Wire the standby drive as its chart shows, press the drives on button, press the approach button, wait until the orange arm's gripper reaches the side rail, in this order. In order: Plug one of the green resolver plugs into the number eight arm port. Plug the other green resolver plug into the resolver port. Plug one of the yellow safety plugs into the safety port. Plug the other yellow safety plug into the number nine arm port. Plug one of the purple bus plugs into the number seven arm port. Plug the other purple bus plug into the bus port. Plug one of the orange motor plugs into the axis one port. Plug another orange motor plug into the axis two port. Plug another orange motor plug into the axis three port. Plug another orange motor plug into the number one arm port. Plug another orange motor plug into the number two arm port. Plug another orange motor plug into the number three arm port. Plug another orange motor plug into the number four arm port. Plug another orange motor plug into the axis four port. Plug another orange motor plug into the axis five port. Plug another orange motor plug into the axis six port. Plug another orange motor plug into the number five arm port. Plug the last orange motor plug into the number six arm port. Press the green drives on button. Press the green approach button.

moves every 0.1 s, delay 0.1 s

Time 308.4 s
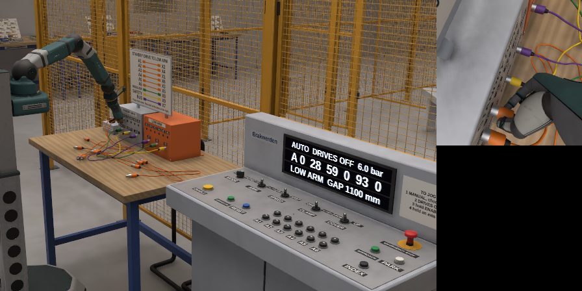C516 R355707999497562578533575442006t515534624i516564626m507545562e312589999

R500497497t500491500i499507500m500499503
R499494492t501490500i500507499m500498507
R496489485t500494500i500502499m500498507
R493484480500498499500i500499500m499500506
R489484474499489495500m499501505
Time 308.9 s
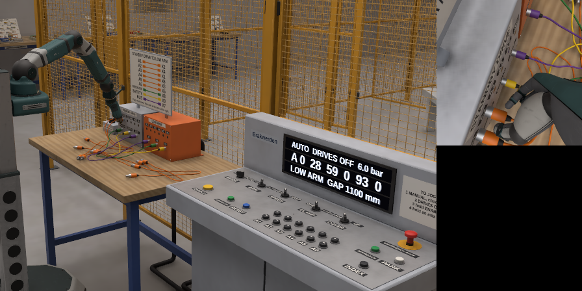C516 R354703999497562578534575442017t515524624i515570625m507542569e312585999

R484485469498477490500m500500502
R484495463497467486500m500500502
R488511459495461482500m500500502
R492522457493459479500
R494525457492458478500m500501502
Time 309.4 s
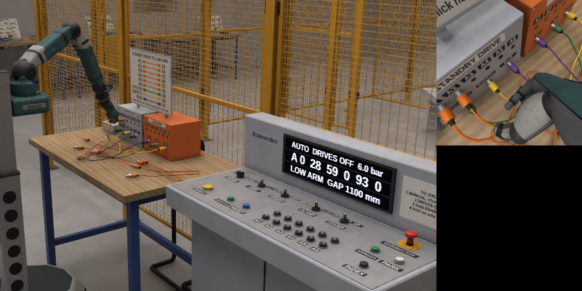C516 R346702999473570566575558469017t515524624i515569626m506543573e312572999

R493524457491459477500
R492524457490459476500
R492525458489460476500
R491525459488461476500
R490524459487462475500
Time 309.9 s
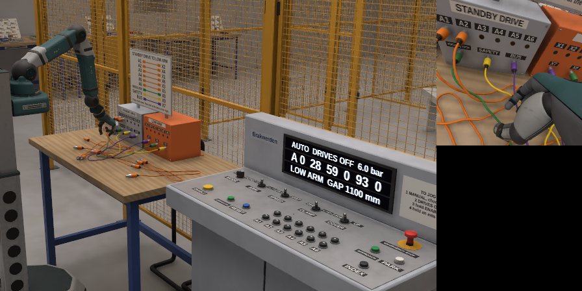C516 R342717999473592527593518531017t515524624i515569626m506544574e319577999

R489524458486462475500
R492518469489472481500
R497508487495488491500
R500502498
hold
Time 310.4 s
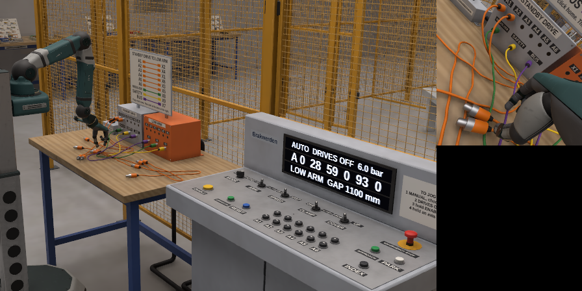C516 R340726999498600503572500569017t515524624i515569626m506544574e324585999

R500500500
R492502498498494498500
R479506495494484494500
R475510495494483493500
R480513498497488496500
R488512500498494498500
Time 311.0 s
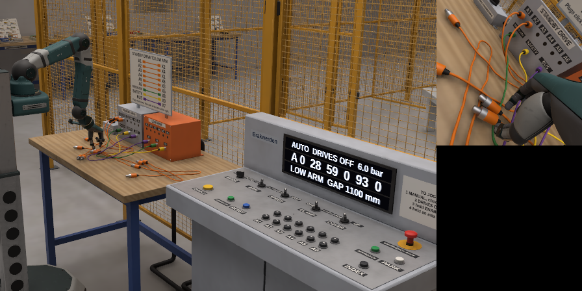C516 R333728999505600497559500581017t515524624i515569626m506544574e322588999

R495508500
R500505502
R502504504
R503504505
R504505506
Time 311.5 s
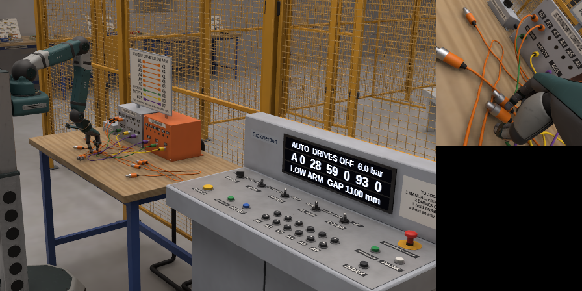C516 R331732999506600496555500584016t515524624i515568625m506544574e321592999

R503506505500500500500
R501507502i499503500
R500505500i499503500
R500502499i499503500
hold
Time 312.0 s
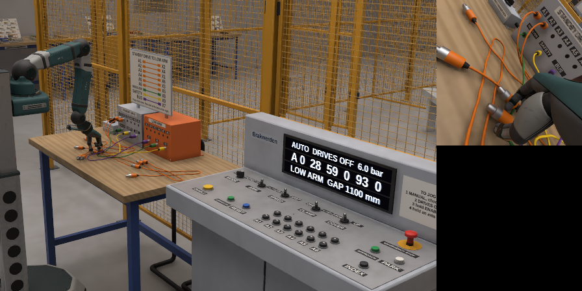C516 R332735999506600496555500584016t515524624i515568625m506544575e322595999

Ri500503500
hold
Rt500504500i500496500
R500501501i500496500
hold
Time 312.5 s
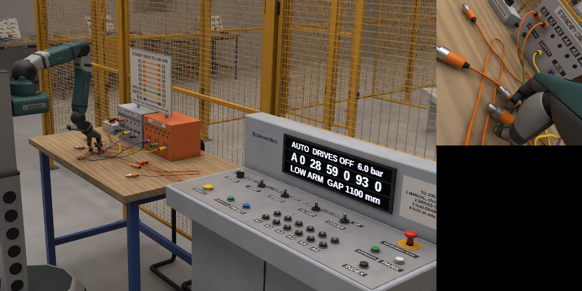C516 R331735999506600496555500584016t515525624i515569625m506544575e322595999

R500501500t500503500i500496500
Ri500496500
Rt500503500
R501500499503506503500t500503500i500496500
R501500498507517509500t501500500i500499500
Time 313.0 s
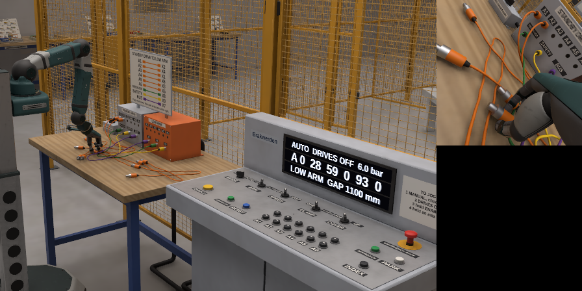C516 R332736999506600496555500584009t515529624i515563625m506544575e322595999

R501500497511524512500t501504499i501495499m500500498
R502500496514527513500t501508498i501492497m500500497
R502501495516527512500t501509498i502491497m500500497
R501501494518526510500t501510498i502490497m500500497
R500501493520525509500m500500497
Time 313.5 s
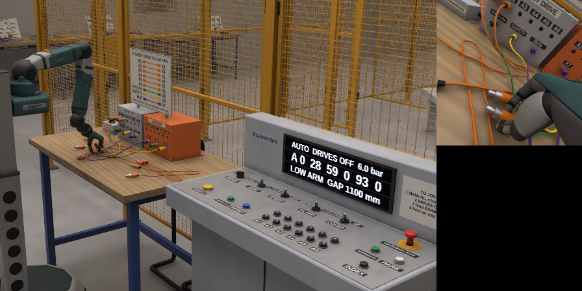C516 R331736999488598519584500554007t515530624i516561625m506544572e325598999

R500502492522524508500m500500497
R500503492524522507500m500500497
R500504493526520505500
R500504494522515504500m500500497
R499502496512508502500
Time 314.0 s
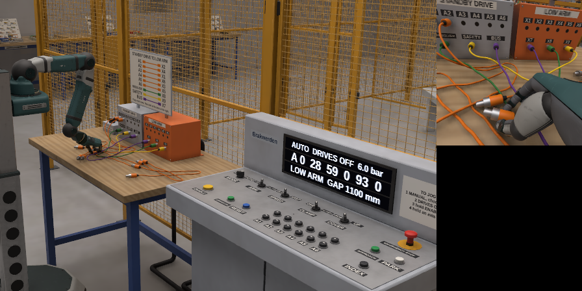C516 R332736999493578562599499513007t515531624i517561625m506544568e328614999

Rt502510497i501490497m500500497
hold
Rm500501497
Rt501509498m500500499
Rt501504499i500496498m500500502
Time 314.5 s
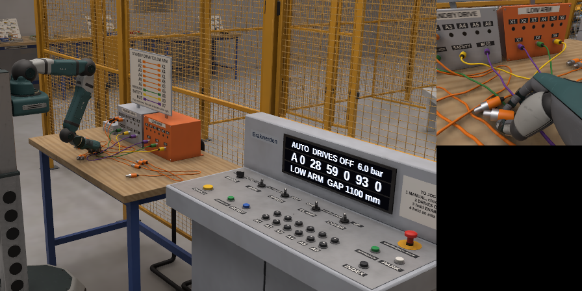C516 R331736999496571570600500506007t515531624i516561625m507544564e328619999

R501499500t501497500i499504500m500499507
Rt501494500i499508500
R500500500t501494500i499508500
Rt500495500i499506500m500500502
Rt500498500i499503500m500500502
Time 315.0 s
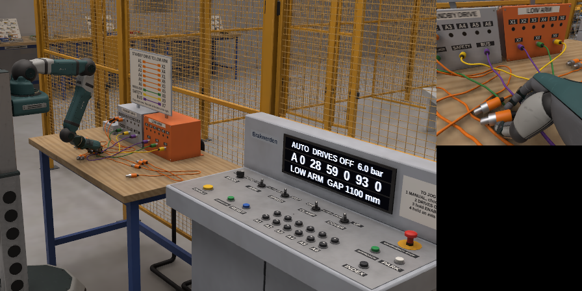C516 R332736999496571570600500506014t515526624i516567625m507544570e328619999

Rm500500502
Rt500501500m500500502
R501497499498499499500m500500502
R503484499489493496500m500500502
R505474499480487493500
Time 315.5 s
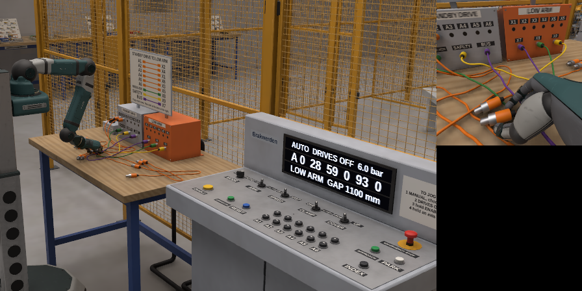C516 R332735999496572569600499506017t515525624i515570625m507543573e329618999

R506477499474480491500i500499500
R506486499470475490500
R507491499469472491500
R507493499473473493500
R504495499484483496500
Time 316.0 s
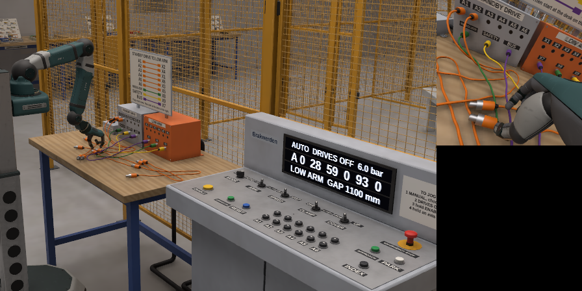C516 R335727999492596525589496546016t515525624i515570625m507543574e327592999

hold
hold
R499501501
R493507507504504503500
R487514512508507505500
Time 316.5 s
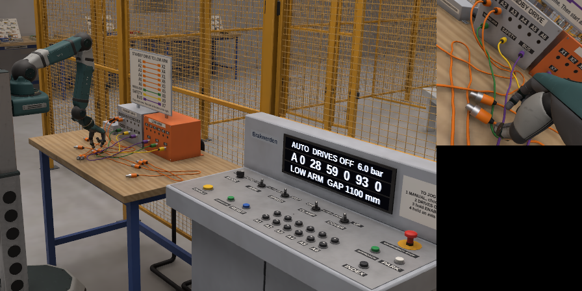C516 R336726999492599510581500559016t515525624i515570625m507543574e326586999

R489518511506505504500
R494518506503502502500
R497513502
R500507501
hold
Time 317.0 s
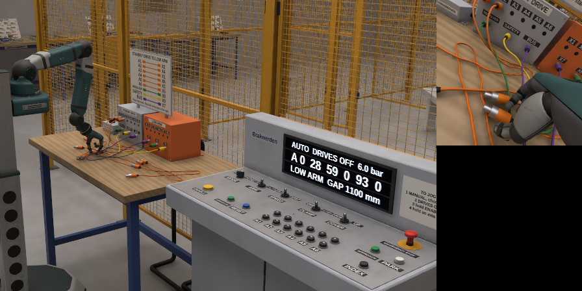C516 R331734999488597519585500553016t515525624i515570625m507543574e325596999

R501501500
R501501500
R501502501
R501502501
hold
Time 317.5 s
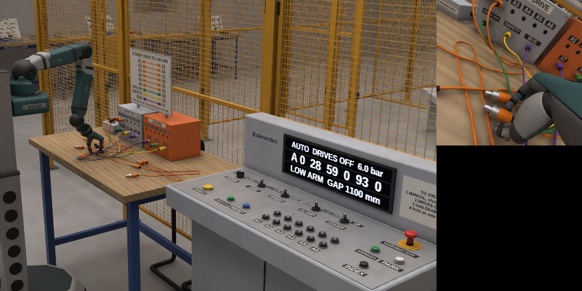C516 R332735999488597519585500553016t515525624i515569625m507543574e325598999

hold
hold
R501501501t500504500i500496500
hold
R501501501i500496500
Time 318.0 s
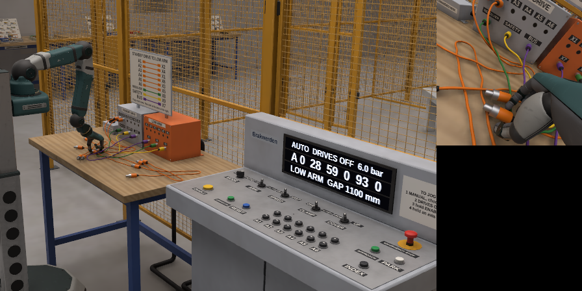C516 R332736999488598519585500553015t515526624i515569625m507543574e325598999

Rt500503500i500496500
R500500500t500503500i501496500
R499500499502502500500i501496500
R498500496508511504500t500500501i501495500
R497501492515520507500t500502499i500497499
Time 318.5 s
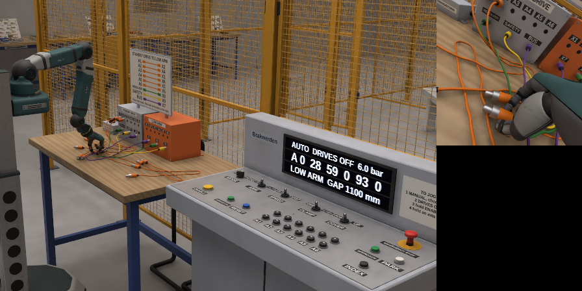C516 R332736999488597520585500552008t515530624i516563625m507543574e325599999

R497502490520523508500t501506498i501494498m500500498
R497502490523523507500t501511497i501492497m500500497
R497503490525521505500
R497503490525518504500i501491498m500500497
R498502493516511502500m500500497
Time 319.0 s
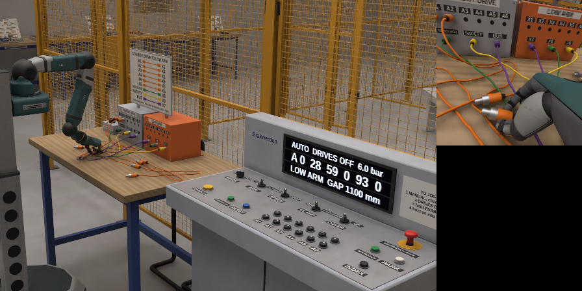C516 R330736999492581558599500515007t515531624i516562625m507544571e328613999

R499502497506504501500i501490497m500500497
Rt501510498i501489497m500500497
hold
Rm500500498
R500500500t501507498i501492497
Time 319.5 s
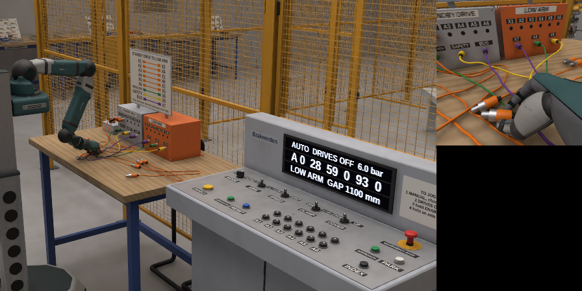C516 R330736999496571570600500505006t514531624i516562626m507544567e329620999

Rt501500499i500500499m499500502
R500500500t501495500i500506500m499500505
Rt501494500i499507500
Rt501494500i499506500m500500502
Ri500505500m500500502
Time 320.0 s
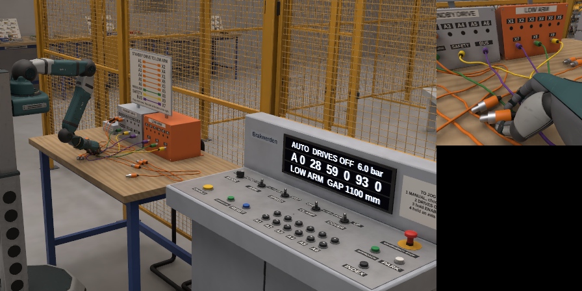C516 R330736999496571570600501505012t515528624i516566625m506544571e329620999

Rt500499500i500504500m500500502
hold
R500499500m500500502
R502489500493495497500i499500500
R504476499484489493500
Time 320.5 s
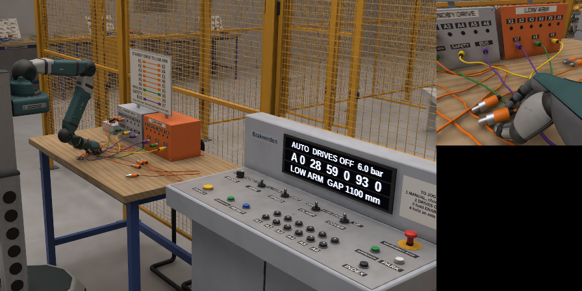C516 R330736999496571570600501505018t515525624i515571625m506544573e329620999

R507475499476482491500i500498500
R508483499470476490500
R508489499469472490500
R508492499470470491500
R505495499479478495500i500499500
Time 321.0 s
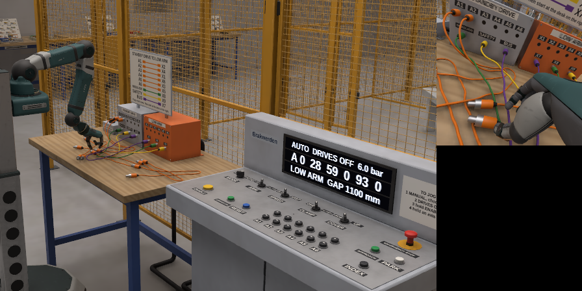C516 R333727999492595529591494542017t515525624i515570625m506543574e328594999

R502497500491491498500
R501499500498498500500
hold
R500500500
R495504506500497499500
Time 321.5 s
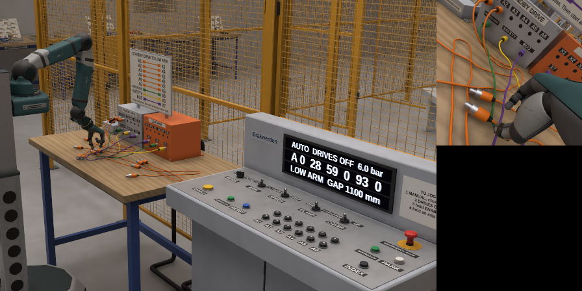C516 R335726999493599509580500560017t515525624i515569625m506543574e326586999

R489510514499492499500
R488515516499492499500
R491517512500495500500
R495516507
R497513503
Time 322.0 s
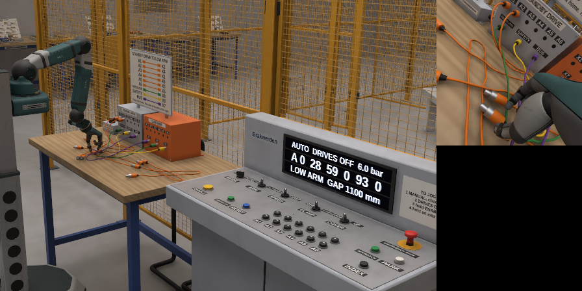C516 R331732999494600507574500567017t515525624i515569625m506543574e324592999

R498508502
R499503501
hold
hold
hold
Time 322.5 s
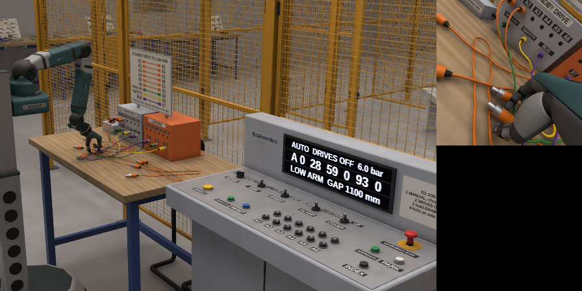C516 R330735999493600507574500567017t515525624i515569625m506543574e323596999

Rt500504500i500496500
R500501500
Ri500495500
Rt500503500i500495500
Rt500503500i500495500
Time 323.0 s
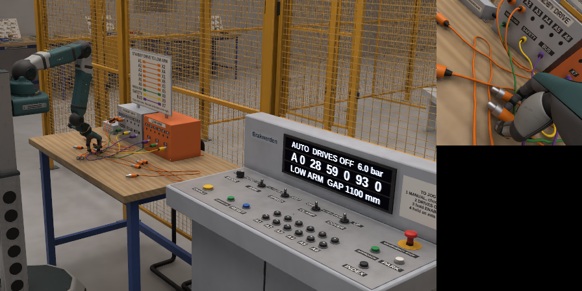C516 R330736999493600507574500567011t515528624i515566625m506543574e323597999

R500500500501501501500t500503500i500495500
R500500498506511505500t500503500i500499500
R500501494512521509500t500502500i500497499
R500501492516524509500t501506498i501493497m500500498
R500501492519524509500t501509497i502489496m500500497
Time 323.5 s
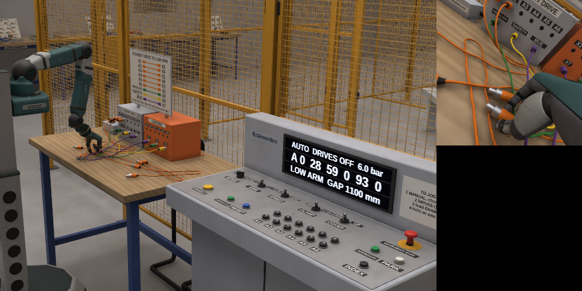C516 R330736999488598518584500554008t515530624i515562626m506544574e325598999

R499502492521523508500m500500497
R498503492522522507500t502510498i501491498m500500497
R498503491524520505500m500500497
R499503491524517504500m500500497
R499502494516510502500i502489497m500500497
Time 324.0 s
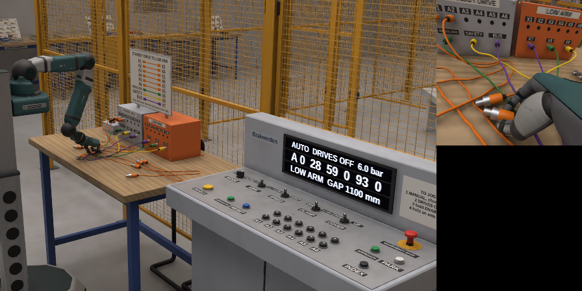C516 R329736999491580559599500515006t514531624i516561625m506544570e328614999

R500501498t502510497i502488496m500500497
R501501499501501500500
Rm500500497
Rt502511497i501488496m500500497
R500493500t503519494i503481493m500501498
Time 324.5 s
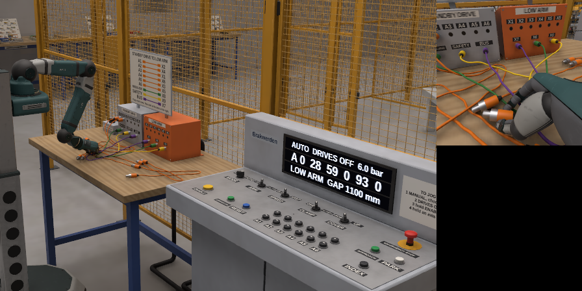C516 R329736999496571570600500505006t514531624i516561625m506544566e329621999

R500483500t503525491i504474489
R504475507501502505500t504526491m500501499
R508469518503506513500
R514470531504511521500t505525490
R518474541504517528500
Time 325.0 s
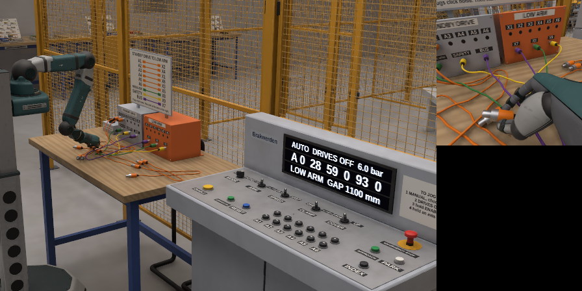C516 R331726999493569572600509501005t513532624i519560626m506545563e327607999

R520475547504521531500
R520475549502523530500
R520475549500524529500
R520475548498526528500
R520475548496528526500
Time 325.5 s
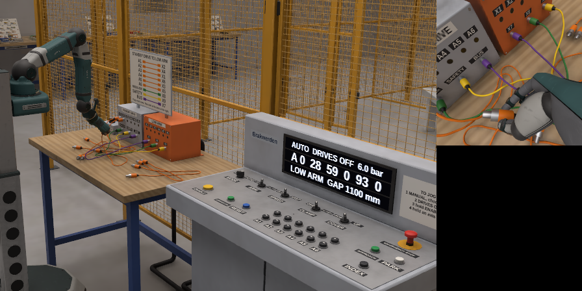C516 R341712999488558581574559468005t512533623i519560626m506545563e317579999

R520475549494528524500
R520485543494524518500
R521498536495518512500
R519509525497511507500
R515514515499505503500
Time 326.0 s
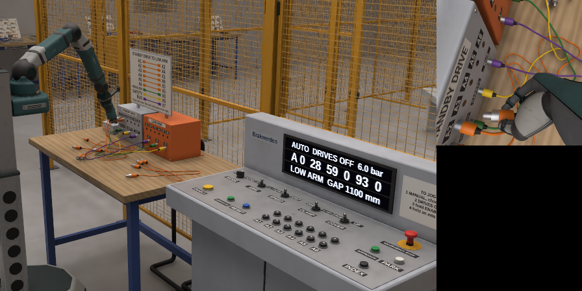C516 R352703999503562578525575439005t511533623i519560626m506545563e312577999

R508511506t508523491
R503505501i502473488
hold
hold
hold
